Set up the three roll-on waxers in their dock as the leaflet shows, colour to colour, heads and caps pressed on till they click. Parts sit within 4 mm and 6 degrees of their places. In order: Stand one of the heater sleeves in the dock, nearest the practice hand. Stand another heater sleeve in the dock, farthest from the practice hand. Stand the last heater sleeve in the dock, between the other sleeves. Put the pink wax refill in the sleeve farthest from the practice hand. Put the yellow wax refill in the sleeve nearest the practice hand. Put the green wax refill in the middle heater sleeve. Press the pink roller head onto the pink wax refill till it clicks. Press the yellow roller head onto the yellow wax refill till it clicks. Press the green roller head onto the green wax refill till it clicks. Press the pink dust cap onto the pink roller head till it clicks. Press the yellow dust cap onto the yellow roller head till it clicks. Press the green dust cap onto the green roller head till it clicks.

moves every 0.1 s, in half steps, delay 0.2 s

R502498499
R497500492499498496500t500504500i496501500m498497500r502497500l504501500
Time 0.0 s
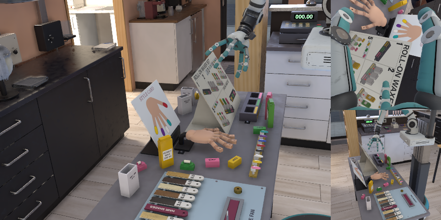C523 R560606608446568450425490566158t500410647i585472647m553573647r447573647l415472647e621473602

R488506484499494491500t500507500i493502500m496494500r504494500l507502500
R472512461493494480500t500510500i491503500m494492500r506492500l509503500
R457520435489494464500t500510500i490503500m494491500r506491500l510503500
R448526409489496454500t500509500i490504500m494491500r506491500l510504500
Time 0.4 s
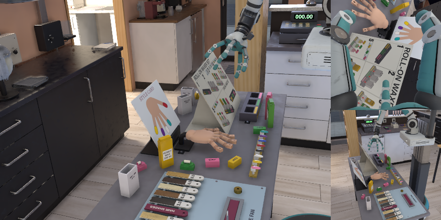C523 R556608604454571447423498564150t500417647i579474647m549567647r451567647l421474647e618474601

R445530394492502447500t500506500i490504500m494491500r506491500l510504500
R443532388500504448500t500505500i490504500m493491500r507491500l510504500
R441532388511500456500t500505500i490503500m493491500r507491500l510503500
R435534394520492469500t500507500i489503500m493491500r507491500l511503500
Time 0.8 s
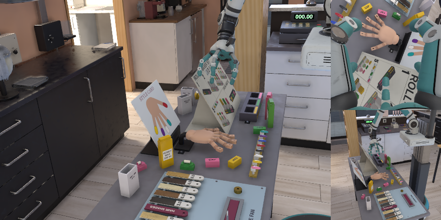C523 R545615582483580443428529563126t500427647i567479647m541556647r459556647l433479647e602478590

R430538400523484481500t500508500i489503500m493491500r507491500l511503500
R425540404528478490500t500508500i489503500m494491500r506491500l511503500
R423540405529474497500t500508500i496501500m497496500r503496500l504501500
R423540405531474503500t500509500i496502500m498497500r502497500l504502500
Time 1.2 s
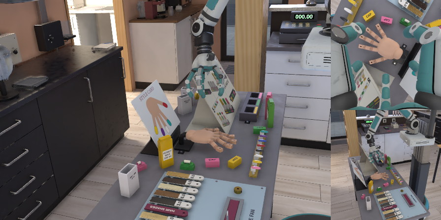C523 R530624560503591458426531560103t500435647i554482647m533546647r467546647l446482647e588486574

R424540406533474506500t500509500
R428540409536478509500t500503500i490503499m494492499r506492499l510503499
R433538412536482514500t500518497i470509492m482475492r518475492l530509492
R446534430529486514500t500502500i500499500m500500499r500500499l500499500
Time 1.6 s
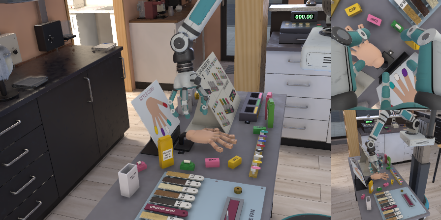C523 R513634540507598483415515551090t500445647i550484647m531542647r469542647l450484647e578497555

R465530454520492511500i508498501m505506501r495506501l492498501
R484520477510498508500i516495503l484495503
R495508493m505507501r495507501
hold
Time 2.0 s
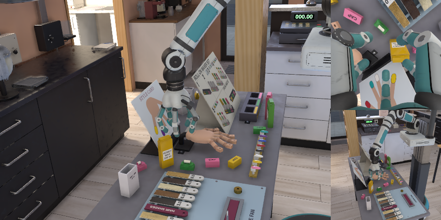C523 R503641529501600500411501546085t500448647i547485647m529540646r471540646l453485647e575506544

hold
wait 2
R504496502
R507494503
hold
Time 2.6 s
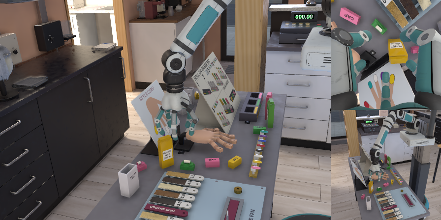C523 R503641529500600500411500546089t500447647i550484647m531543646r469543646l450484647e575506544

hold
hold
B502504500
B506513500
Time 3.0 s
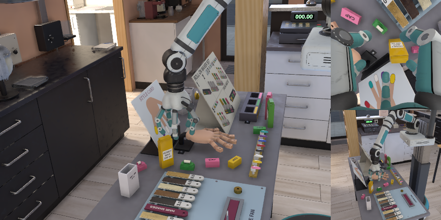C523 R504640529500600500411500546089t500447647i550484647m531543646r469543646l450484647e575505544

B512525500
B518536500
B523546500
B526552500
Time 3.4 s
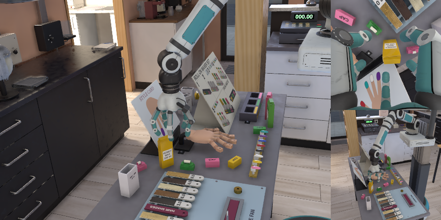C523 R496640523500600500411500546089t500447647i550484647m531543646r469543646l450484647e566506537

B527555500
B527554500
B525550500
B522544500
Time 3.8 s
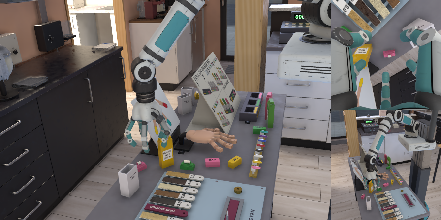C523 R474641506500600500411500546089t500447647i550484647m531543646r469543646l450484647e545506521

B518536500
B512525500
B506513500
hold
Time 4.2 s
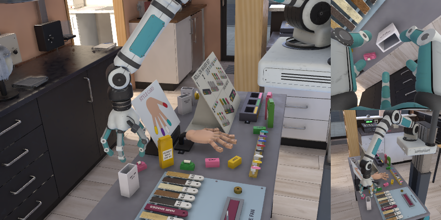C523 R459641495500600500411500546089t500447647i550484647m531543646r469543646l450484647e531505511

hold
hold
hold
hold
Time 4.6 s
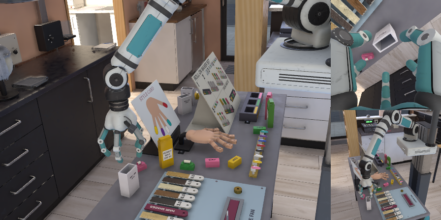C523 R460640496500600500411500546089t500447647i550484647m531543646r469543646l450484647e531505510

hold
hold
hold
R503516505t500503500i498501500m499498500r501499500l502501500
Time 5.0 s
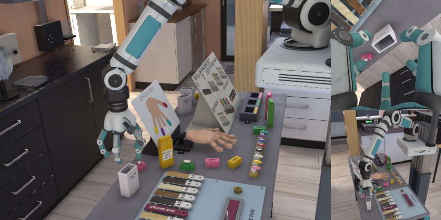C523 R459641495500600500411500546089t500447647i550484647m531543646r469543646l450484647e530506510

R505536507t500505500i495502500m497496500r503496500l505502500
R506554508t500506500
R503558508t500506500i495501500m497496500r503496500l505501500
R503554505t500506500i495501500m497496500r503496500l505501500
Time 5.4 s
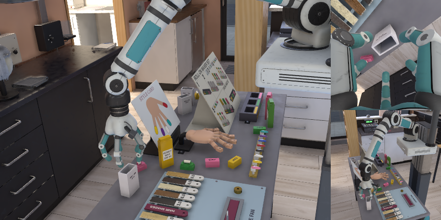C523 R459648496500600500411500546082t500451647i546485647m529540646r471540646l454485647e528510510

R503544500t500506500i495501500m497496500r503496500l505501500
R504530499t500506500i495502500m497496500r503496500l505502500
R503514500t500506500i495502500m497496500r503496500l505502500
R501504502t500506500i495502500m497496500r503496500l505502500
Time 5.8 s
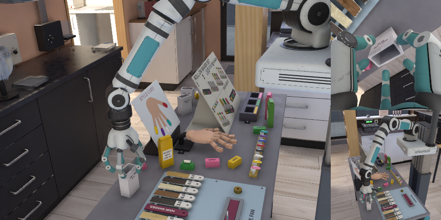C523 R459658497500600500411500546071t500459647i541486647m526536647r474536647l459486647e525518510

Rt500506500i499500500m497496500r503496500l505502500
R504498502t500506500i501500500m497496500r503496500l501500500
Rt500506500m497496500r503496500l500500499
Rt500506500m497496500r503496500l499499500
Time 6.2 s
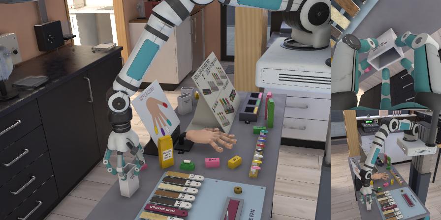C523 R459659497500600500411500546058t500466647i540487647m523531646r477531646l462488647e525519510

Rt500506500m497496500r503496500
Rt500506500m497496500r503496500
Rt500506500m497496500r503496500
Rm497496500r503496500
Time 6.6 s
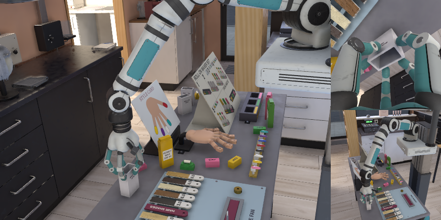C523 R459659497500600500411500546046t500473647i540487647m520527647r480527647l461487647e525519510

Rt500500499m497496500r503496500
Rt500503498i498500499m499499499r501499499l502501499
Rt500509496i489503497m494492496r506492496l511504497
Rt500516493i481506493m490486492r510486492l519506493
Rt500519491i477507491m487482489r513481489l523507491
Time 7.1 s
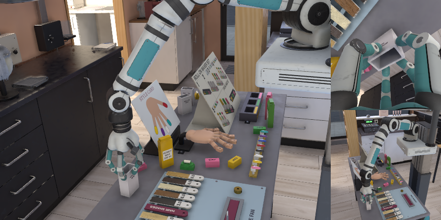C523 R459659497500600500411500546040t500475647i539488646m517524646r483524646l462488646e525519510

R503494500t500517491m488482489r511482489
R503480500m489482490r510482490
R504462502i478505492m490482490l522505491
R518434515499498508500m491482491
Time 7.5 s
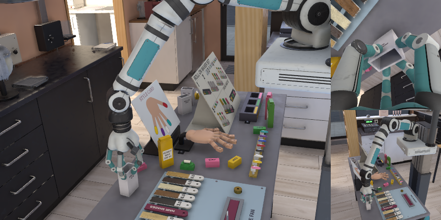C523 R459658497500600500411500546036t500477646i538489646m515523645r485523645l463489646e525518510

R536412531498498518500
R551408545497500527500
R560418553496500529500
R569424564498498528500r508482491
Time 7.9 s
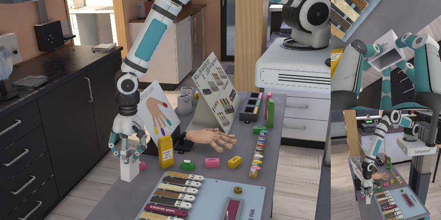C523 R467639504484599498412487545036t500477646i538489646m515523645r485523645l464489646e534497514

R578428572501498526500
R585434579504498517500i478505492m492481491l522504492
R589442584506498501500
R589452589506498488500
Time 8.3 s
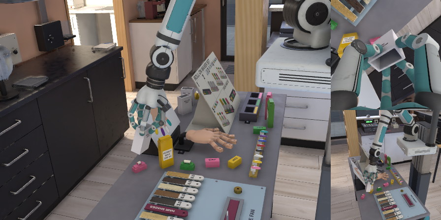C523 R481626517469595498414473544036t500477646i538489646m515523645r484523645l464489646e550477522

R590462590506498481500
R593472594507498478500
R594480595505496479500
R595490597505496482500i478504492m493481491r507482491l522505491
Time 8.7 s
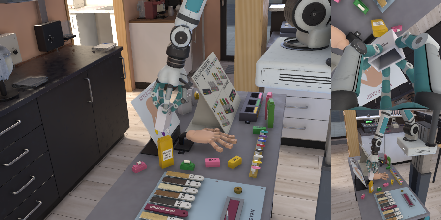C523 R500617537479598502411480541036t500477646i538489646m515523646r484523645l464488646e564468531

R595498597505496487500
R595504597505496489500
R595510597504498492500
R592516596504498495500
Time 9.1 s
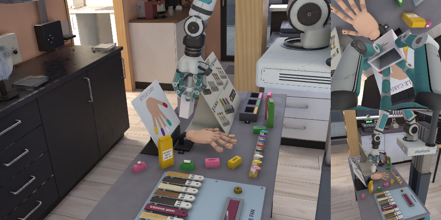C523 R521617558488599504408487538036t500476646i538488646m515522646r484523645l464488646e573464539

R594520595504496495500
R595522597505496494500m494482491r506482491l523505491
R595522597505498494500
R595522597504498495500
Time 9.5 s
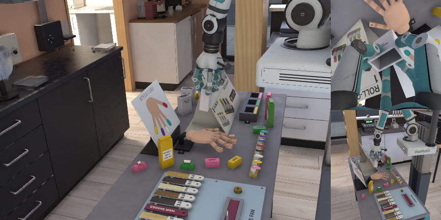C523 R540621578491599507407489535036t500476646i538488646m515522646r484523645l464488646e578465550

R595522597503498493500
R593524598503500493500
R592524596500500493500
R592528596497500492500
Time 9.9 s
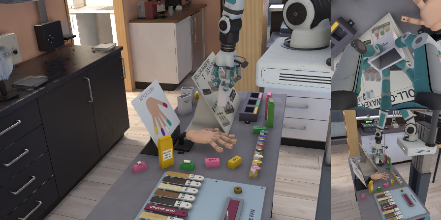C523 R560626599494599508406492534036t500476646i538488646m516522646r484523645l464488646e584468564

R592532596493500493500
R586542591490500492500i477505492m495482492r505482492l523504491
R580552583491500494500
R562554564493500497500
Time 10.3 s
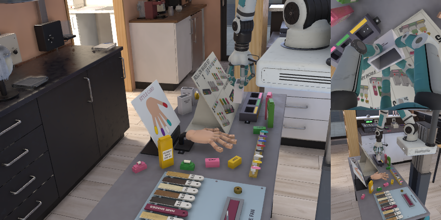C523 R579633619498600503406497534036t500476647i538488646m516522646r484523645l464488646e592476580

R539550538496502498500
R520534518
R508514504
Ri477505491m496482491r504482492
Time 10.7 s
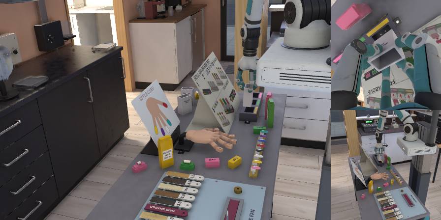C523 R589643629500600499406500535036t500476647i538488646m516522646r484522645l464488646e596486592

hold
hold
hold
R499498498
R498498497
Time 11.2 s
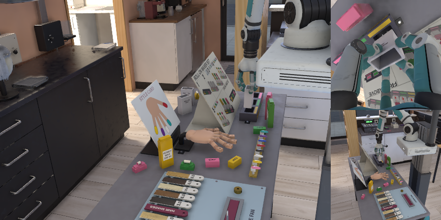C523 R589644629500600500406500535036t500476647i538488646m516522645r484522645l464488646e596486592

Rm497482492r504483492
R499498496
hold
hold
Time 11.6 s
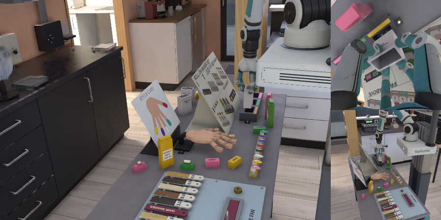C523 R589644629500600500406500535036t500476647i538488646m516522645r484522645l464488646e596486592

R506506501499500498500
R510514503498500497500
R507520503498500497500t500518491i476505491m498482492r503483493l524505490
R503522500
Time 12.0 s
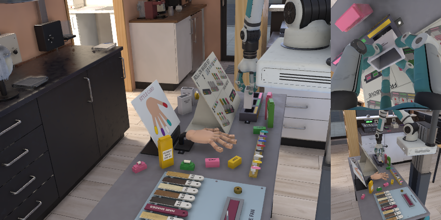C523 R590645629501600499406501535036t500476647i538488646m516522645r484522645l464488646e596488593

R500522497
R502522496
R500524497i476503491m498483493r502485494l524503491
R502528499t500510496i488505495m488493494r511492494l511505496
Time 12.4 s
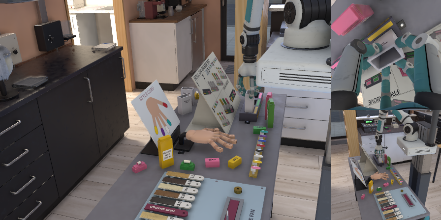C523 R590651629502600498406502535021t500485643i527491643m516513642r485513642l475491642e595492597

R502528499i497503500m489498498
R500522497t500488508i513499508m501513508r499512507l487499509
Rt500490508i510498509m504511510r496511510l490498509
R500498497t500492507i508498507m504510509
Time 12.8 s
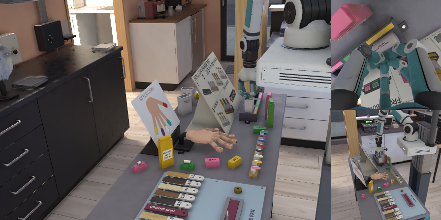C523 R590655629502600499406502535000t500494639i516494639m507505637r493505637l486494638e595496599

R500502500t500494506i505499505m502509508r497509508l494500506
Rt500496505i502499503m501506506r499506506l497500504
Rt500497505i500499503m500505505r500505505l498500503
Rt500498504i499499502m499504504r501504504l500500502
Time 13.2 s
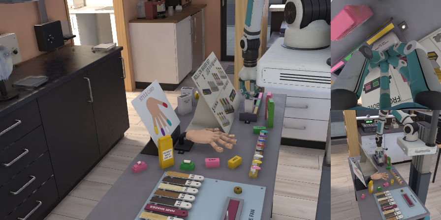C523 R590654629502600499406502535002t500493643i519494645m508506643r492506642l483494644e595495599

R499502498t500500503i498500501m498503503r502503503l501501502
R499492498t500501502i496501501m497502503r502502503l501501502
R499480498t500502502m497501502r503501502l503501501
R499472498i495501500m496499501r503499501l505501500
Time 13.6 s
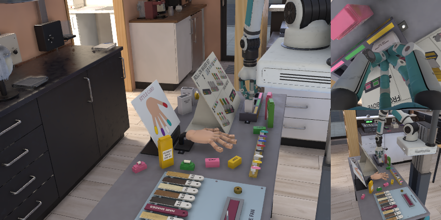C523 R590653629502600499406502535001t500495646i518495647m507506646r493506645l484495647e595494598

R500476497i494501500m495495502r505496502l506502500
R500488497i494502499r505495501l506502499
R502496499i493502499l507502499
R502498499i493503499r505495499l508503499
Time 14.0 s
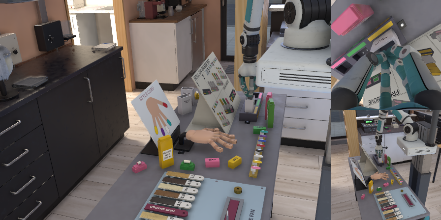C523 R590649629502600499406502535001t500494648i514495648m507507651r494507650l486495648e595491596

Ri492503498l509503500
R502494499t500497499i496502498m499501496r501500496l504502498
R503490498t500494498i499501497m503506497r499503495l501501496
R502490496t500491498i503500497m504507496r497506495l497500495
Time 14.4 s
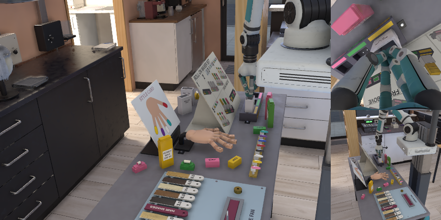C523 R590649629502600498406502535001t500493648i512495649m506507651r494507651l488495651e595490596

R502494496t500488500i506499498m505508497r495508498l494499497
Rt500487501i508498499m506509499r493510500l491498499
Rt500488500i511496500m506510499r493510500l489497500
Rt500488500i512496500m507510500r493510500l488496500
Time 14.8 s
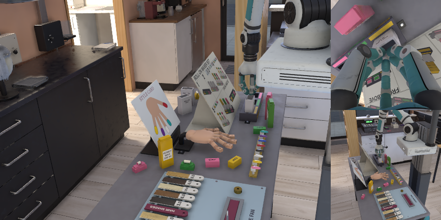C523 R590648629502600498406502535019t500482647i517495646m511514647r490514647l483495646e596489595

Rt500488500i512496500m507510500r493510500l488496500
Rt500488500i512496500m507510500r492511500l488496500
Rt500489500i512496500m507510500r492511500l488496500
Rt500489500i512496500m507510500r492510500l488496500
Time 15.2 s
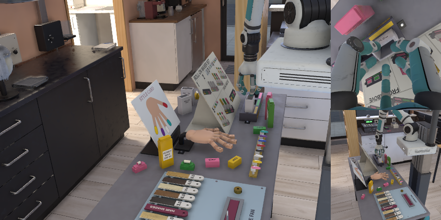C523 R590648629502600498406502535047t500467646i530490646m518525647r482525646l470490646e596490595

Rt500489500i512496500m508510500r493510500l488496500
Rt500490500i510497500m507509500r494509500l490497500
Rr496506500
hold
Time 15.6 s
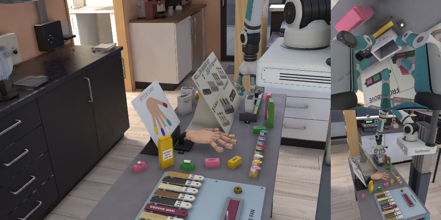C523 R590648629502600498406502535075t500454646i543486646m527537647r473537646l457486647e596490595

R499496498
R496484501t500496500i504499500m502503500r498503500l496499500
R487468502503500500500r498503500
R462448509507500503500t500497500l497499500
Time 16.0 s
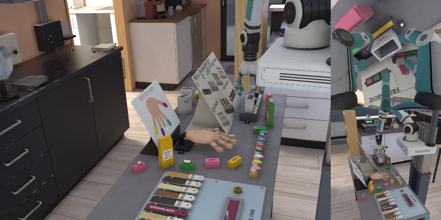C523 R590646629502600498406502535083t500450646i547485646m529540646r471540646l453485646e596489594

R439430514513500505500
R421416519524500510500
R412410520532500514500
R410408522534500517500
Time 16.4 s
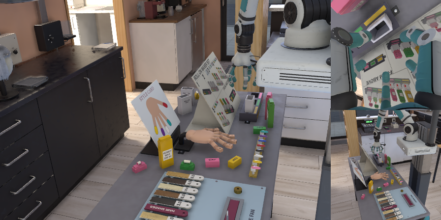C523 R577632633498600509406495535088t500447646i550484646m531542646r469542646l450484646e592479584

R410408524534502520500
R411408526528510522500
R407414528518524526500
R403426529506542533500
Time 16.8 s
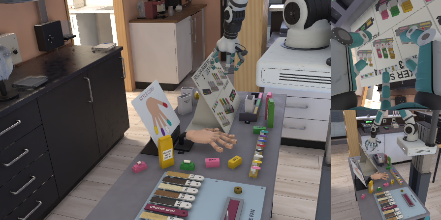C523 R557612639485593533410474534088t500447646i550484646m531542646r469542646l450484646e590468568

R398444532494556536500
R392474537482552527500
R388502539473542514500
R397538538468526500500
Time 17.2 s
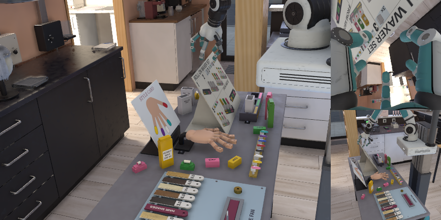C523 R535600647478590537435458563088t500447646i550484646m531542646r469542646l450484646e584468565

R412566535468510489500
R438590527469500483500
R462602519472498481500
R481610511476500483500
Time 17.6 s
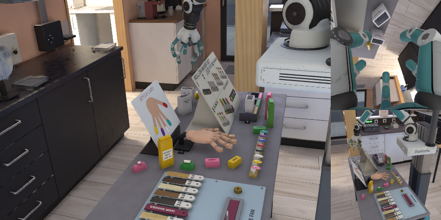C523 R516614654488598517442480579088t500447646i550484646m531542646r469542646l450484646e569486581

R496614505481500487500
R506602501487500492500
R510576500495500496500
R509542499499500498500
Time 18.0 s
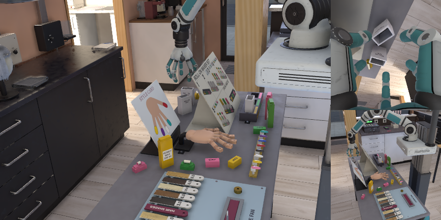C523 R514638655499600501440499580088t500447646i550484646m531542646r469542646l450484646e560509592

R503516498
hold
hold
hold
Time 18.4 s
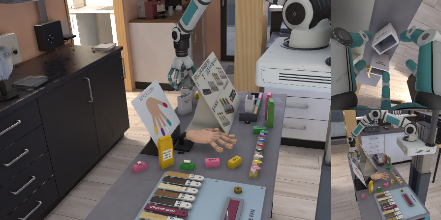C523 R514644655500600500440500580088t500447646i550484646m531542646r469542646l450484646e559514593

R503512498t500503500i497501500m498497500r502497500l503501500
R503528498t500505500i495501500m497496500r503496500l505501500
R503542498
R503546500t500505500i495501500m497496500r503496500l505501500
R502542499t500505500i496501500m497496500r503496500l505502500
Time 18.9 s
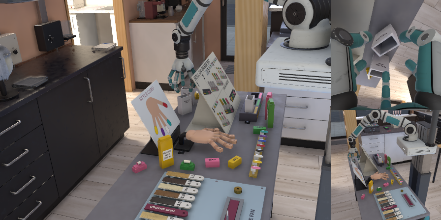C523 R515649655500600500440500580082t500451647i547485646m529540647r471540646l453485646e559517595

R502534499t500505500i496502500m497496500r503496500
R502522499t500505500i496502500m497496500r503496500l505502500
R502512499t500505500i496502500m497496500r503496500l505501500
R500502500t500505500i496501500m497496500r503496500l505501500
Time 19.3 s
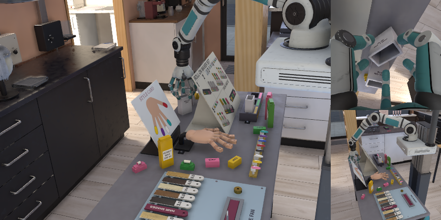C523 R515658655500600500440500580071t500456647i543486646m526535647r474536646l458487647e558524596

Rt500505500i496501500m497496500r503496500l505501500
Rt500505500i500499500m497496500r503496500l501501500
Rt500505500m497496500r502496500l499500500
Rt500505500m497496500r503496500
